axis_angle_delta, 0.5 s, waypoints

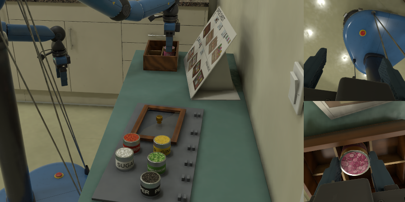R 646 40 927, 0 0 -100, -48 -88 0, 51. L 165 216 773, 0 0 -100, 0 -100 0, 94. Base. Camera -123 -1515 1542, 36 81 -46, 92 -40 1

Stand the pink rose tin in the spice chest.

right position: 0.0 0.0 -1.6; rotation: 0.36 -0.93 -0.01 0.2; gripper: 4.1
left position: 0.0 0.0 0.0
base: 0.0 0.0 0.0
